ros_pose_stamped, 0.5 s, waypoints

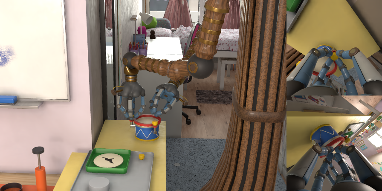R 361 -78 120, 41 72 -55, 27 48 83, 12, tips 0 -16 179, 16 0 179, 0 16 179, -15 0 179. L 480 -33 115, -1 0 -100, 100 5 -1, 21, tips 0 21 178, 20 -1 178, 0 -19 178, -19 -1 177. Camera 208 1738 829, 11 -94 -32, -99 -12 0
right_pose: {position: {x: 0.3613, y: -0.0784, z: 0.1201}, orientation: {x: 0.226, y: 0.851, z: 0.458, w: 0.121}}
right_gripper: {position: 0.0116}
right_thumb: {thumb_x: 0.0000, thumb_y: -0.0156, thumb_z: 0.1785}
right_index: {index_x: 0.0157, index_y: 0.0003, index_z: 0.1786}
right_middle: {middle_x: 0.0003, middle_y: 0.0156, middle_z: 0.1789}
right_ring: {ring_x: -0.0151, ring_y: -0.0003, ring_z: 0.1786}
left_pose: {position: {x: 0.4798, y: -0.0326, z: 0.1145}, orientation: {x: -0.689, y: -0.725, z: 0.002, w: 0.002}}
left_gripper: {position: 0.0206}
left_thumb: {thumb_x: 0.0000, thumb_y: 0.0207, thumb_z: 0.1777}
left_index: {index_x: 0.0203, index_y: -0.0007, index_z: 0.1776}
left_middle: {middle_x: -0.0001, middle_y: -0.0194, middle_z: 0.1776}
left_ring: {ring_x: -0.0195, ring_y: -0.0006, ring_z: 0.1775}

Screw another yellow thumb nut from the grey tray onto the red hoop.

right_pose: {position: {x: 0.3611, y: -0.0787, z: 0.1185}, orientation: {x: 0.226, y: 0.851, z: 0.458, w: 0.122}}
right_gripper: {position: 0.0174}
right_thumb: {thumb_x: 0.0000, thumb_y: -0.0215, thumb_z: 0.1808}
right_index: {index_x: 0.0160, index_y: 0.0003, index_z: 0.1788}
right_middle: {middle_x: 0.0003, middle_y: 0.0160, middle_z: 0.1791}
right_ring: {ring_x: -0.0154, ring_y: -0.0004, ring_z: 0.1788}
left_pose: {position: {x: 0.4806, y: -0.0320, z: 0.1149}, orientation: {x: -0.370, y: -0.929, z: 0.001, w: -0.001}}
left_gripper: {position: 0.0332}
left_thumb: {thumb_x: 0.0000, thumb_y: 0.0286, thumb_z: 0.1781}
left_index: {index_x: 0.0282, index_y: -0.0003, index_z: 0.1780}
left_middle: {middle_x: 0.0004, middle_y: -0.0283, middle_z: 0.1781}
left_ring: {ring_x: -0.0286, ring_y: -0.0003, ring_z: 0.1779}
